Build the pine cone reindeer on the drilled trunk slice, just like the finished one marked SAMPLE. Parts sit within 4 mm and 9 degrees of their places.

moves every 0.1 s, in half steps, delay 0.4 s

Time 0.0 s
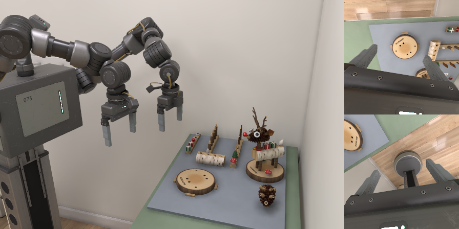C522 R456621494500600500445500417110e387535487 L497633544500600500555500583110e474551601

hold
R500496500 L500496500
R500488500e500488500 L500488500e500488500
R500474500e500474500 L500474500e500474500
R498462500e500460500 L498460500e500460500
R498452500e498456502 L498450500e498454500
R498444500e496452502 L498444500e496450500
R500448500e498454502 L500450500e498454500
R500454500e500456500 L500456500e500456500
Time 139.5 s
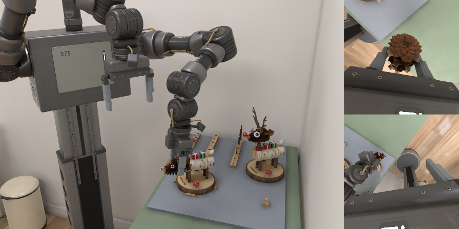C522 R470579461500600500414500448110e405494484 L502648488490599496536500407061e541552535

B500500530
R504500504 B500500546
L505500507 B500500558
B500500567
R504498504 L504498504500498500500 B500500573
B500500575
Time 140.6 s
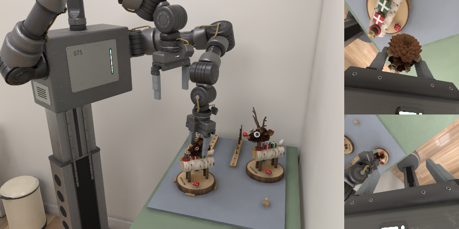C522 R504579490500600500436500423110e434494490 L524648525492599493565500424061e546552582

R496500496 B500500518
R495500493 L497498494 B495500505
R495500491 L497498494502502500500 B484500499
B468500499
B454500500
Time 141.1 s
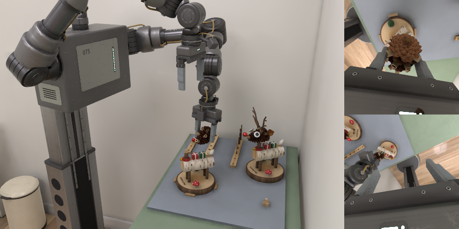C522 R515579507500600500448500414110e447494497 L530648545493599492576500435061e543552605

B444500500
B441500500
B443500500
B449500500
B463500500
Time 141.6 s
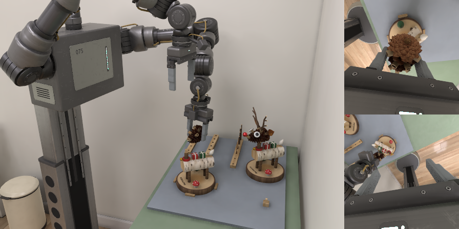C522 R501580513499600500448500414110e431493505 L516649552492599493575501434061e528552613

B478500500
L513508493500500502500 B493500497
B500500488
B501500474
L496498496 B500500459
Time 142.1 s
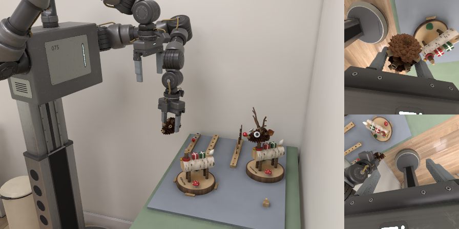C522 R479579527501600500448500414110e412494517 L495648565494600492575500434061e509552624

R490496495 B499500446
B500500436
R495500493 L496500496 B500500427
B500500423
B500500423
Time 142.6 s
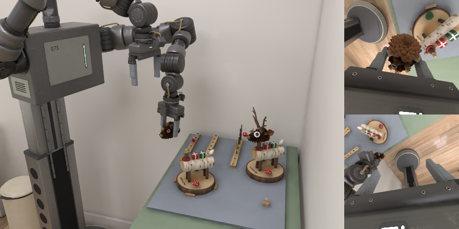C522 R473579515500600500440500420110e404494513 L492648552492599493568500427061e511552610

B500500423
B500500427
B500500434
B500500444
R502500502 B500500457
